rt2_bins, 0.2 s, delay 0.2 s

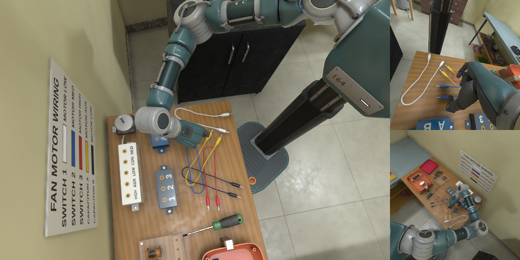R 392 -213 110, -14 -18 -97, -60 80 -6, 34, tips 16 12 114, 16 78 110, 6 44 75, -10 40 66, -21 39 60. Base. Camera 578 -34 865, -25 -22 -94, -77 64 6

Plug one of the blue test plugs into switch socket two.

0 136 123 112 117 149 143 222 128 133 128 129 127 127 128 128 128 128 128 128 128 128 128 128 128 128
